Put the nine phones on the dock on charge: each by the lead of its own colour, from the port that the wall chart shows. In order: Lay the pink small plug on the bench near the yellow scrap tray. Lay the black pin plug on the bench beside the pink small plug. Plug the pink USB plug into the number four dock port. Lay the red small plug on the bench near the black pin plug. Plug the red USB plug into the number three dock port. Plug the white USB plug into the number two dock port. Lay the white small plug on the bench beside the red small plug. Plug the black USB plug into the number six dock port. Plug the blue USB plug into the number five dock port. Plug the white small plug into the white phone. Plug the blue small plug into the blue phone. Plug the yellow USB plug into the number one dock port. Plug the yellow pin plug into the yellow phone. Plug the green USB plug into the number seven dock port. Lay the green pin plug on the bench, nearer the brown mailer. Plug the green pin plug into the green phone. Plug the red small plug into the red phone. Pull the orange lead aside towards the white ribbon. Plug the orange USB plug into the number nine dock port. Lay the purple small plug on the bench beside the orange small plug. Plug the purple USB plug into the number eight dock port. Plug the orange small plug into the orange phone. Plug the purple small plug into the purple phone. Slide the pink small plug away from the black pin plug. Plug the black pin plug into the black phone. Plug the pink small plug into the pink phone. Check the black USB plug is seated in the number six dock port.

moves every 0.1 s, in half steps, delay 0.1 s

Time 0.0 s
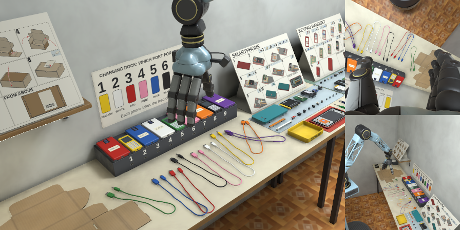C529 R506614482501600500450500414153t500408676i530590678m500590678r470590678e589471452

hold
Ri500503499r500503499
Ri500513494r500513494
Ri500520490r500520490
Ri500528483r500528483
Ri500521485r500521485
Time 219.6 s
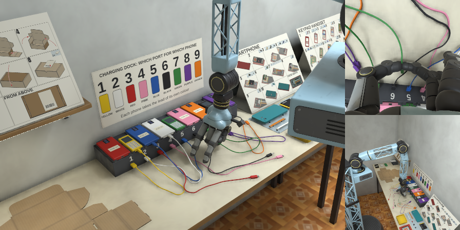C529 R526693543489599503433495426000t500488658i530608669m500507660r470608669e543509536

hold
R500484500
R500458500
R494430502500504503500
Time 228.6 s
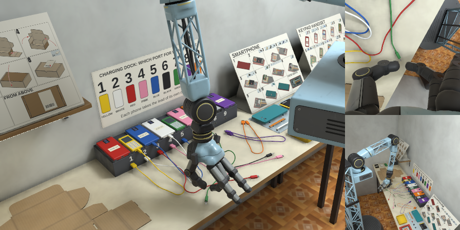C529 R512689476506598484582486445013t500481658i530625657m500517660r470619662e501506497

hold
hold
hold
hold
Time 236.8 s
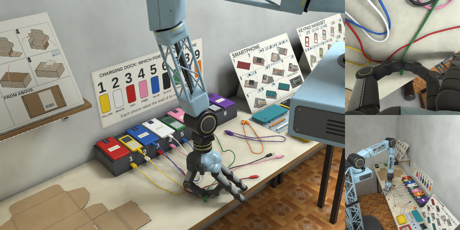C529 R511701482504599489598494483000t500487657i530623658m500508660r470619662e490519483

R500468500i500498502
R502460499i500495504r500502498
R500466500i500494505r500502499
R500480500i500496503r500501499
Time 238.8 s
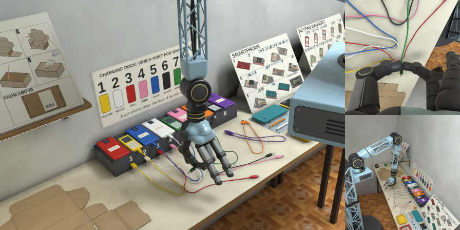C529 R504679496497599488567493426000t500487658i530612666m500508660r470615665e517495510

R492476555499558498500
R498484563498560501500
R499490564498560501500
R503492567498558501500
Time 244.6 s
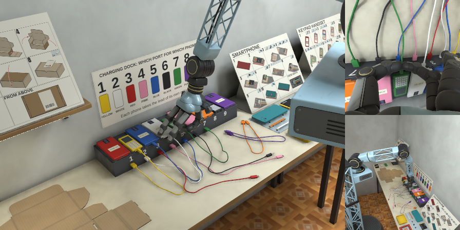C529 R496684557474596491423474441000t500488658i530603672m500508660r470604672e560513544

R504500495t500512492i500497502m500481487
R504500495t500512493i500496502m500481488r500497501
Rt500509495i500494503m500485491r500496502
Rt500508495i500494503m500487492r500494502
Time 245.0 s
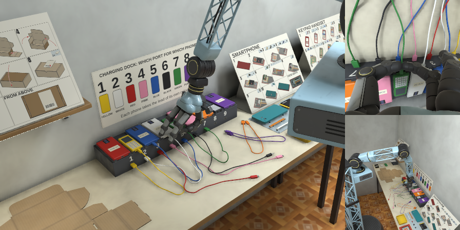C529 R496684557474596492423475441000t500488658i530599674m500507660r470599674e560513544

Rt500507496m500489493r500495502
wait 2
R502500499
R502500496m500488493
Rt500509495m500486492r500501500
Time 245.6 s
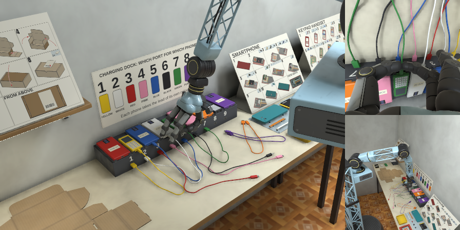C529 R497684556474596492423475441000t500488658i530594677m500507661r470594676e560513544

Rt500510494m500484490
Rt500511493m500482488
Rt500513492m500480486
Rt500514491m500478485
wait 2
R502500499t500510493i500506497m500483488r500505497
Rt500502497i500517491m500496495r500517491
R503500498t500495500i500521488m500507499r500524485
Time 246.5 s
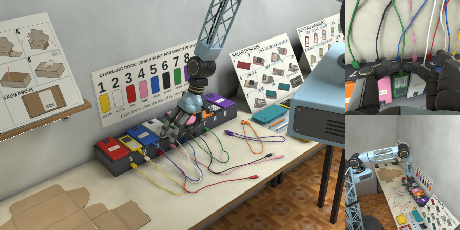C529 R497684556474596492423475441000t500488658i530595676m500507661r470596676e560513544

R505498497t500493500i500519487m500510499r500520487
R509492491t500493500i500514489m500511500r500514489
R509486489t500496500i500510491m500505501r500508493
R516470481500508500500
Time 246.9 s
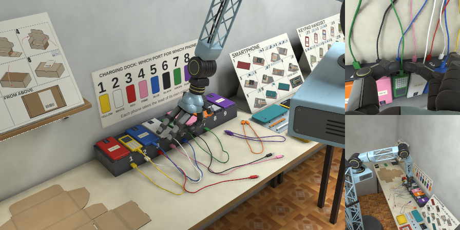C529 R498683555474596492423474441010t500482658i530618662m500515659r470620661e560512544

R523452474500520497500
R534460461502536496500
R544482452502550496500i500501500
R549496448501556494500i500500501
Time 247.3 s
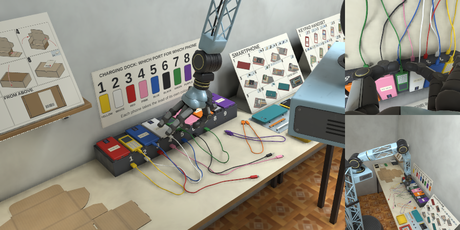C529 R503675550475597497415476453013t500481658i530624657m500517660r470625657e558500539

R550498450503558493500i500500501e450470464
R549498448503560493500e451478466
R551498447501560492500e455484468
R549498448500558493500i500501499e460486472
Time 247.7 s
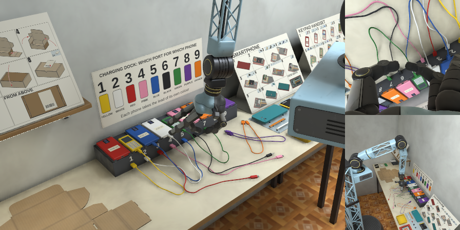C529 R514675538479598508402480495013t500481658i530624658m500517660r470625657e550494533

R548498451500558493500e467490477
R549498448498558494500e473494482
R549498448497558492500e478498486
R547500449497558492500e484500492
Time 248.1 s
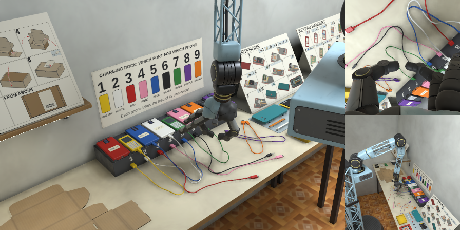C529 R525674528489598515409484539013t500481658i530623658m500517660r470625657e544492529

R547500449495558493500
R548498451497558495500
R551498451497560495500
R550498450494560495500
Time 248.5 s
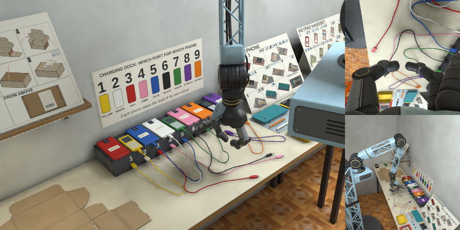C529 R536674517500599515435489575013t500481658i530623658m500517660r470625657e544492529

R548500451495558496500
R548518451495554496500e543538540
R549540455493548497500e553566553
R536550467494530499500
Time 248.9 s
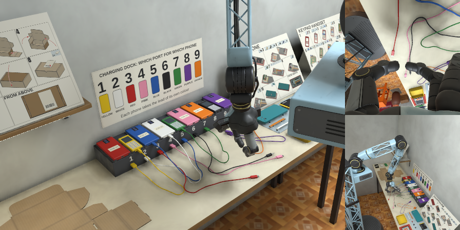C529 R548676504509599508478494597013t500481658i530623658m500517660r470625657e554501538

R517548483
R506534491500502500500
R502518496
R502508499
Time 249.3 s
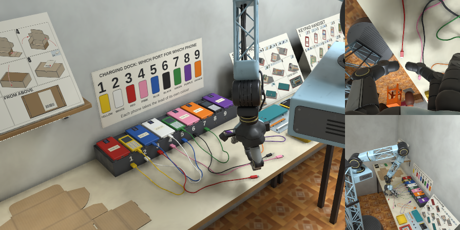C529 R552684501510599506487495599013t500481658i530623658m500517660r470625657e556510542

hold
hold
hold
hold
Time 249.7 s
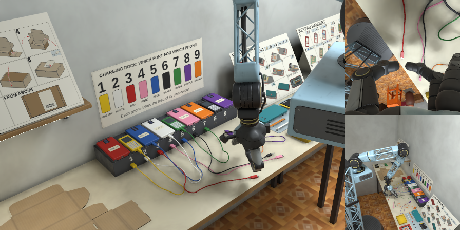C529 R552685500510599506487495599013t500481658i530623658m500517660r470625657e556511542

R488524501501498502500
R480550502
R483562500e484566509
R490558500e495564511
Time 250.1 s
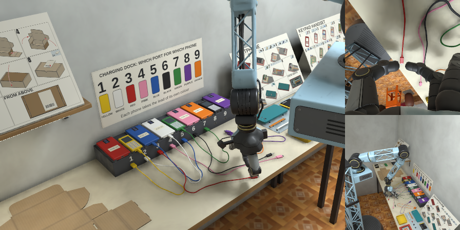C529 R549692501510599506487495599013t500481658i530623658m500517660r470625656e554517543

R497544500e503550510
R500528500
R500516500i500502498
R500508500
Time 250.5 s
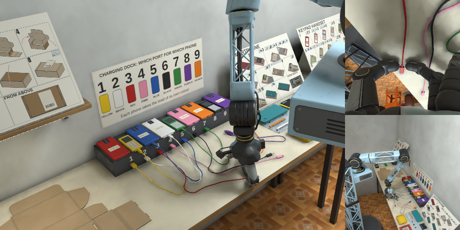C529 R549701501510599506487495599013t500481657i530623658m500517660r470625657e553528545

Rt500500501
hold
Rt500500502
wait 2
Rt500502501i500502498m500497500
Rt500504501m500495500
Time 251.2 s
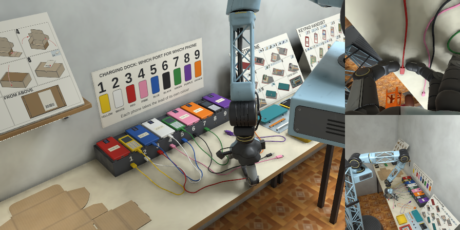C529 R549701501509599506486495599012t500482657i530623659m500517660r470625657e554528545

Rm500495500
Rt500503501m500495500
Rt500503501m500495500
Rm500495500
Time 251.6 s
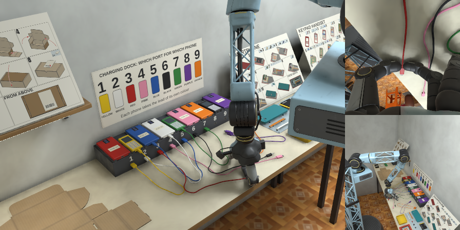C529 R549701501509599506486495599001t500486657i530622659m500510660r470625657e554528545

Rt500503501m500495500
Rt500500501m500499500
Rt500503498i500501499m500493496r500497503
Rt500508495i500497502m500485490r500494505
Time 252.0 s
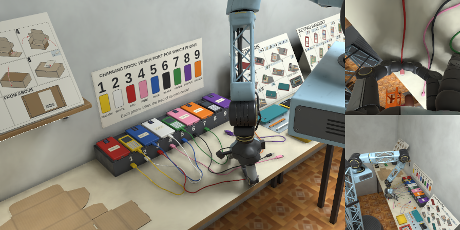C529 R549701501509599506486495599000t500487657i530622659m500508660r470625657e554528545

Rt500512493i500493505m500479486r500493506
Ri500492506m500480487r500492506
R501498502i500494504r500492506
R502488499t500512493i500495504r500492506
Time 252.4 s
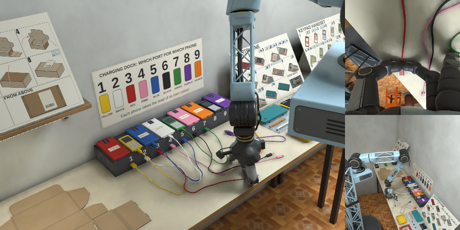C529 R549701501509599507487494599000t500487657i530614666m500507660r470616663e554529545

R500474497t500513493i500496503m500480486r500492505
R499460498t500512494m500481488r500492505
R500462500t500508496i500499501m500486492r500492505
R500474500t500506497m500489494r500492505
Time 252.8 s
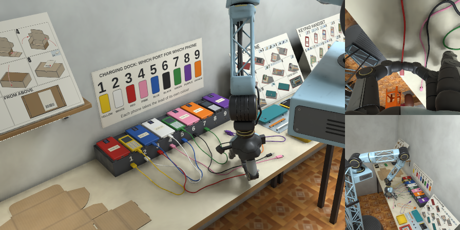C529 R549695501509599507487494599000t500488658i530608670m500507660r470607670e554523544

R500488500t500504498i500500499m500492496r500492504
Ri500503498r500495502
Rt500505497i500501499m500491495r500499500
Rt500506497i500498501m500491494
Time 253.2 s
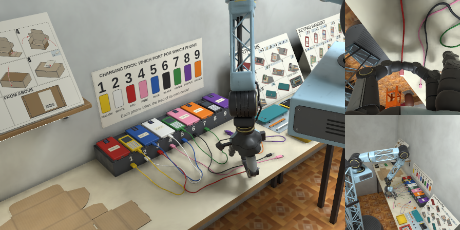C529 R549692501509599506486495599000t500488658i530607670m500507661r470599674e553519543

Ri500499501m500490494r500501500
R500498500t500507496i500497502m500489493r500499501
Rr500497502
R495492506500492500500i500500499r500496502e497488495
R484478519500480500500i500504497e484464484
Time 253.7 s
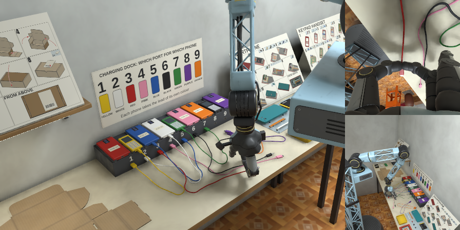C529 R549692501509599507486495599000t500488658i530602674m500507661r470598675e553518543

R470460531498466501500m500488492
R460446541498452501500r500499500
R456440548497444500500t500509495m500486491
R453436551497442500500t500510494m500484490
